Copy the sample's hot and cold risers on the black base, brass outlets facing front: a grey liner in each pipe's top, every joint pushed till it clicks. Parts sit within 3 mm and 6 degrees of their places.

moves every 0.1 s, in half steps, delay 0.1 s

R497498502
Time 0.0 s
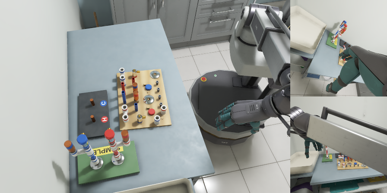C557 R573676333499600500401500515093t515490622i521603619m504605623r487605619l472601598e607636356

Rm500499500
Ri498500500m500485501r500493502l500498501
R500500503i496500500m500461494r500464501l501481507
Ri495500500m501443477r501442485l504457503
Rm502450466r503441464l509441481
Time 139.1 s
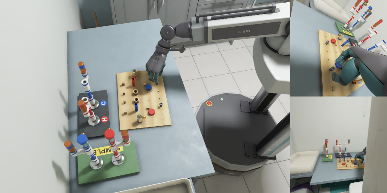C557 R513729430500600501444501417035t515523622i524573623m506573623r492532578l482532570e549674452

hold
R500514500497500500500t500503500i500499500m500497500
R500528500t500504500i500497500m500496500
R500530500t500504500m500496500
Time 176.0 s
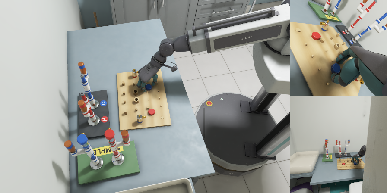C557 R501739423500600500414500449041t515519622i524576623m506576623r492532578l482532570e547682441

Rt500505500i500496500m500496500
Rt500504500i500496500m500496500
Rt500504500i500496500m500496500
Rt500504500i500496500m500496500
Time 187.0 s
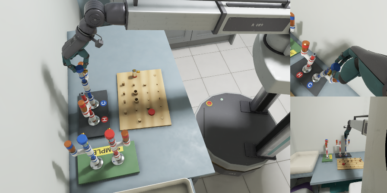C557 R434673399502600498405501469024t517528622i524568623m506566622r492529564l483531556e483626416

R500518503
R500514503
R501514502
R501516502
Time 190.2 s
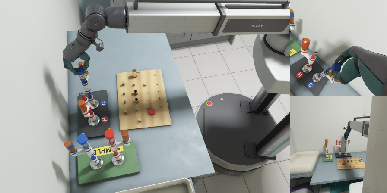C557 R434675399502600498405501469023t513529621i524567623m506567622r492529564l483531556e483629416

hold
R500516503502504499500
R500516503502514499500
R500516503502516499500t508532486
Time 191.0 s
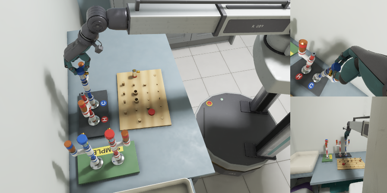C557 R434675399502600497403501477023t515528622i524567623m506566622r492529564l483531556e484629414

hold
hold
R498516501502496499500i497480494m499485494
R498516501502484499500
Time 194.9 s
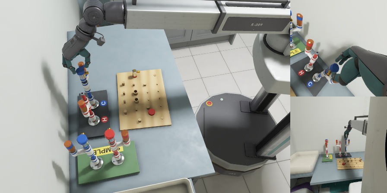C557 R437669399503600498409502459041t515520622i524576623m506576623r492529569l482531561e484624418

R587498488i500501500r500501504l500500504
R590530488501498502500r500501503l500500505
R581556490r500501503
R573568489r500501503
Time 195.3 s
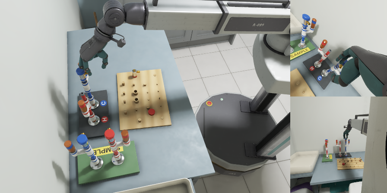C557 R456674396501600499409500458043t515518622i524577623m506576623r491530576l482531568e503628415

R568574490r500501502l500501502
R568574490502498499500l500501502
R569574491
R569574491
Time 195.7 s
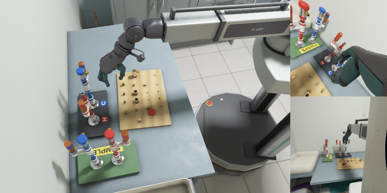C557 R470690393501600500410501457043t515519622i524577623m506576623r491531578l482532570e518642413

R571574490
R569574491500498500500
R569574491
R569574491
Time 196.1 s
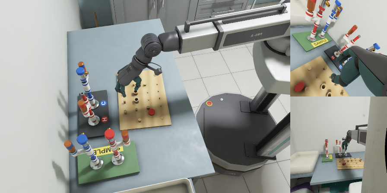C557 R485706391501600500410501457043t515519622i524577623m506576623r491531578l482532570e533655412

R568574490
R568574490
R564576491500498500500
R553574494
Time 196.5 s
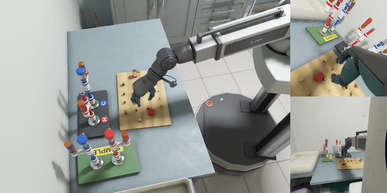C557 R500722388500600500410500456043t515519622i524577623m506576623r491531578l482532570e547668410

R533564497
R514550499502500499500
R503528500
hold
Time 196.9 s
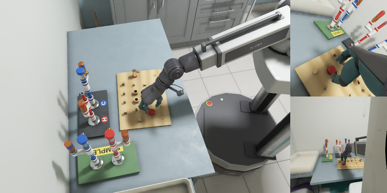C557 R504733387501600501410501456043t515519622i524577623m506576623r491531578l482532570e551677410

hold
hold
R497500502498506501500
R497502502498512501500
R500504503500516500500
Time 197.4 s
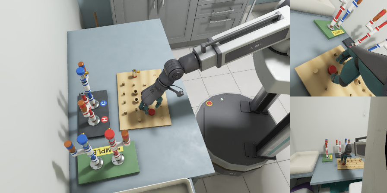C557 R504733387500600500409500458043t515519622i524577623m506576623r491531578l482532570e551677409

R500506503500518500500
R500514503498518501500
R498522501498514501500
R498524501500508500500
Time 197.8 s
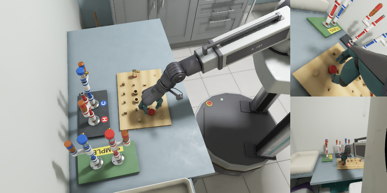C557 R504735387500600500405500470043t515519622i524577623m506576623r491531578l482532570e553680407

R498522501
R500514503
hold
hold
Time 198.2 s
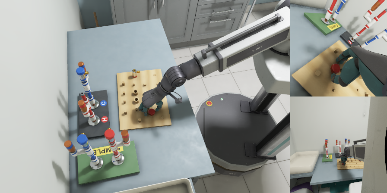C557 R504739387500600500404500472043t515519622i524577623m506576623r491531578l482532570e553682407

hold
R500500500t500503500i500494500m500497500
R500502500t500504500i500493500m500496500
Rt500504500i500493499m500496500
Rt500504500i500493499m500496500
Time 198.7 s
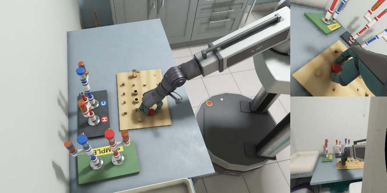C557 R504739387500600500404500472034t515522622i524570623m506573623r491531578l482532570e553682406

Ri500495500m500496500
Rt500504500i500498500m500496500
Rt500499500i500503500m500496500
Rm500496500
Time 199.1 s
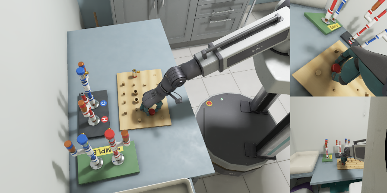C557 R504739387500600500404500472030t515523622i524568623m506568623r491531578l482532570e553682406

Rt500501500i499500500m500501500
Rt501511498i499495500m500498499r500500498l501500500
Rt501514497i499493499m500495498r500499496l502499496
Ri499494499r500499496
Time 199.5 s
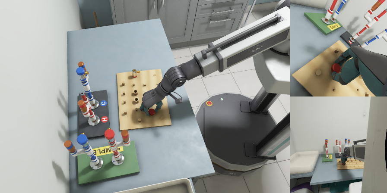C557 R504739387500600500404500472027t515525622i524567623m506568623r492531577l482531569e553682406

Rt501513496i499493498m500493497r500499496l502499496
Rt501514496i499492498m500492497r500499496l501499496
R498496501t501515496r500499496l501499496
R497476505i499491499m500492498r500499496l501500496
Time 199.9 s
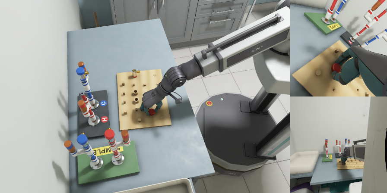C557 R504739387500600500404500472026t515526622i523567623m506567622r492530572l484530563e553682406

R494456515500498500500t501516495r500499496
R483454546500496500500i499491498m499491497r500499496l500500498
R471458579500494500500t502517495r500499496l500500498
R463464595499492498500t502518495i499491498r500499496
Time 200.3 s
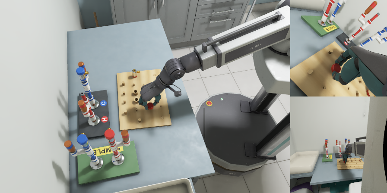C557 R501730396500600500405500470026t515526622i524566623m506567623r492529568l483530559e550675414

R461464599500490500500t503520493i499490497m500490496r500500496l500501499
R461464599500490500500t503521493l500501499
R461464599500492500500i498489497
R461466599500492500500r500500497
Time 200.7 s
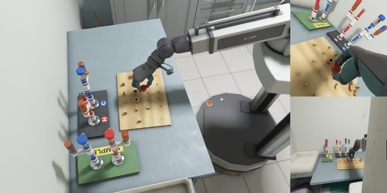C557 R493722417500600500407500463025t515526622i524566623m506567622r492528565l483531557e542669432

R461466599500492500500
R463466598500492500500
R465468594500492500500
R473488569500494500500
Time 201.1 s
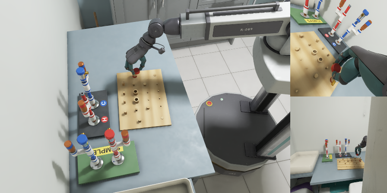C557 R485715437500600499410500457025t515526622i524566623m506567622r492528564l483531557e534663450

R483508544
R493514521
R498506507503500500500
hold
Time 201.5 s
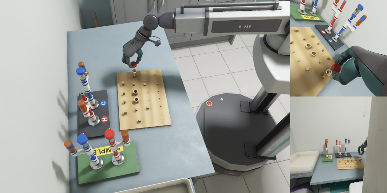C557 R483716443500600500410500456025t515526622i524566623m506567622r492528564l483531557e531664455

hold
R500514503
R500530503
R500538503501500502500
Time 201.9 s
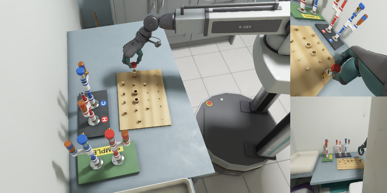C557 R483719443500600500410500456025t515526622i524566623m506567622r492528564l483531557e531666455

R501536504
R500528503
R501520502
R500510500
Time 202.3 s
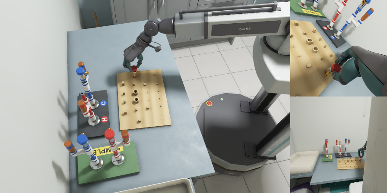C557 R484725443499600501410500456025t515526622i524566623m506567622r492528564l483531557e532672455

R498504501
hold
hold
Rt503524492i498487497m500488496
R498506501t503526490i498486496m500487495
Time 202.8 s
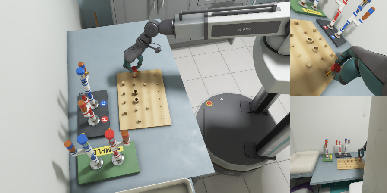C557 R483726443499600501410500456025t515526622i524566623m506566622r492528564l483531557e532672455

R498512501t503527489i498485496
R500514503
R501514502
R501516502
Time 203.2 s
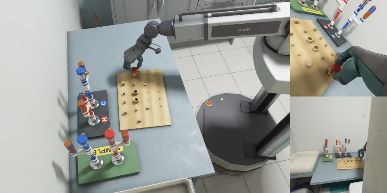C557 R483728443499600501410499456025t515526621i524566623m507566622r492528564l483531557e532674455

hold
R498510501
hold
R498512501
hold
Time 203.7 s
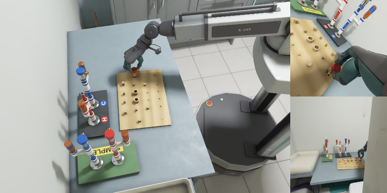C557 R483728443499600501410499456025t515526621i524566623m507566622r492528564l483531557e532674455

hold
R500482503t505531487i497483495m499485494
R498450501t505532487m499484494
R495416497t505532486
R489400486i498482495
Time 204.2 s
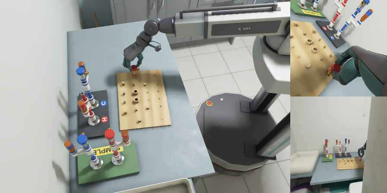C557 R483719443499600501410500456025t515526621i523566623m506566623r492528564l483531557e532666455

R476404466
R460416445
R451426434
R448430431499498498500
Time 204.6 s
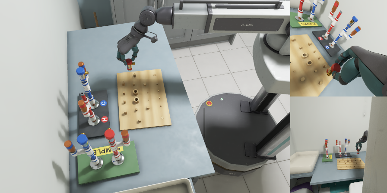C557 R476700432499600501410500456025t515527621i524566623m506566623r492528564l483531557e525651446

R450430430
R448430431498498501500
R451430432498498501500
R451430432
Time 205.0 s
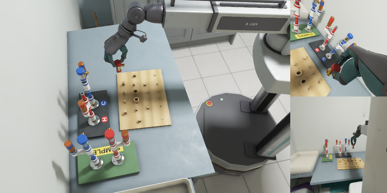C557 R465685417500600501411500455025t515527621i524566623m506566623r492528564l483531557e514638434

R450430430
R448430431
R448430431498498501500
R450430433
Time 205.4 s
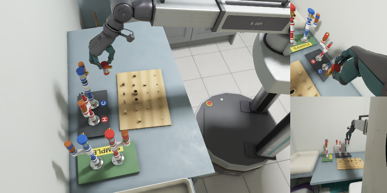C557 R455670402500600501411500454025t515527621i524566623m506566623r492528564l483531557e502625421

R450428433
R451430432499498498500
R450428430
R452436433
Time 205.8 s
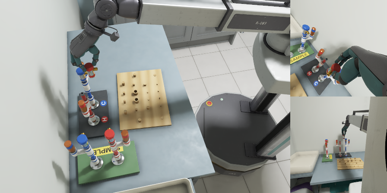C557 R444655387501600501412501453025t515527621i524566623m506566623r492528564l483531557e490611407

R457468442
R466508453498498501500
R480536475
R494544492
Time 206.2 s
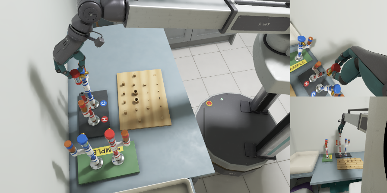C557 R437655376501600500412501452025t515527621i524566623m506566623r492528564l483531557e483611399

R500528503
R501510504
hold
hold
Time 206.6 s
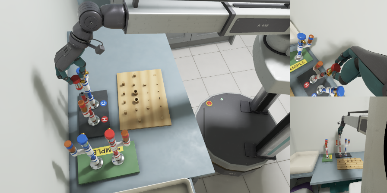C557 R437658376500600500412500452025t515527621i524566623m506566623r492528564l483531557e483614399

R501514502
R502532503500498503500
R502540503
R502536503500498503500
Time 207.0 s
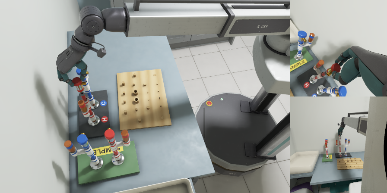C557 R437664376499600500413499452025t515527621i524566623m506566623r492528564l483531557e484619399

R501528502
R500518503
R500508503
hold
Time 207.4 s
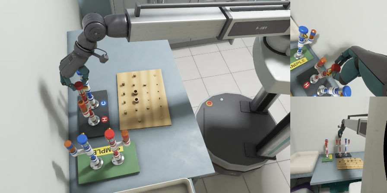C557 R437668376498600500413498451025t515527621i524566623m506566623r492528564l483531557e485623399

hold
hold
R500506503
R500516503
R501522502
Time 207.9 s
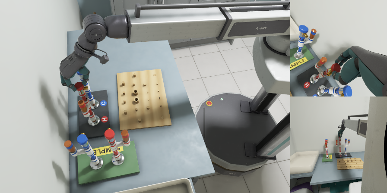C557 R437670376498600500413498451025t515527621i524566623m506566623r492528564l483531557e485625399

R501524502
R501520502
R500516503
R500514503
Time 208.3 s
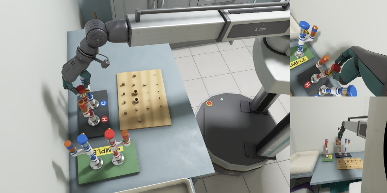C557 R437675376498600500413498451025t515527621i524566623m506566623r492528564l483531557e485629399

R500514503
R500514503t504531487i497481494m499484492
hold
R500516503
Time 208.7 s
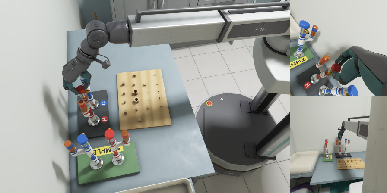C557 R438675376498600500413498451024t515527621i524566623m505566622r492528564l483531557e485629399

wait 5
R498516504
hold
hold
Rm500485494
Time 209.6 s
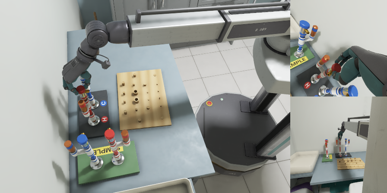C557 R438675376498600500413498451024t515527621i524566623m505566622r492528564l483531557e485630399

R500520503
R500522503
R500522503t504532486i498483495
R498524504
hold
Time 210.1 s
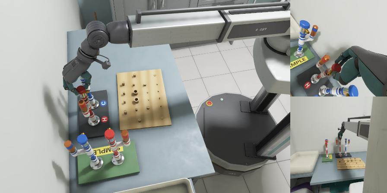C557 R438675376497600499413497451024t515527621i525566623m505566622r492528564l483531557e485630399

R500524503
hold
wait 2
R498512504t502517495i498492498m500492497r500500499
R500502503t500499500i499500500m500499500r500500499
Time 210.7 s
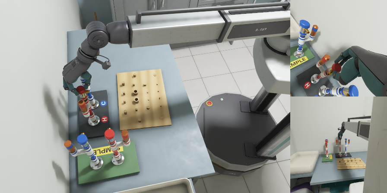C557 R438675376498600500413498451024t515527621i525566623m505567622r492528564l483531557e485630399

R498500501i500501500m500501500r499500500
Rr499500500
Rt500501500m500501500r500500499
R501498504t500500499i500501500m500501500r500500499
R501482504t500496500i500505500m500505500r500500501l500500501
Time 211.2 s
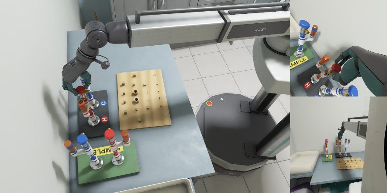C557 R437675376498600500413498451029t515525621i526568623m505568622r492528564l483531557e485629399

R500462503t500491500i499510500m501511500r500501505l500500502
R498436501t500493501m501509501r500501505l500500509
R498422501m501504501r499503507l500500506
R500430503i499501500r499502508l500500505
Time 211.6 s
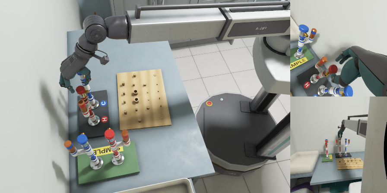C557 R437665376498600500413498451046t515517622i525577623m506578623r492529569l482530562e485619399

R500448503m500499500r499501507
R500470503t500501500l500502507
hold
hold
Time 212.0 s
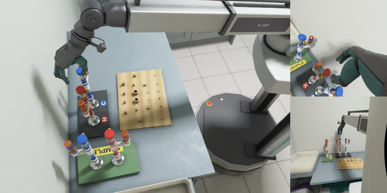C557 R438656376498600500413498451045t515517622i524578623m506578623r491531577l482531568e485612399

hold
hold
hold
hold
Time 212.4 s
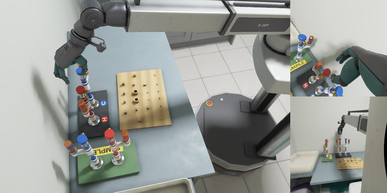C557 R438656376498600500413498451045t515518622i524578623m506578623r491531578l482532570e485613399

hold
hold
hold
hold
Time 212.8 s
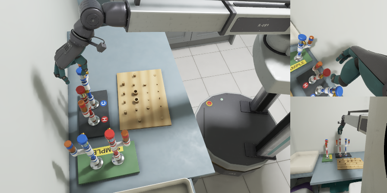C557 R438656376498600500413498451045t515518622i524578623m506578623r491531578l482532570e485613399

done
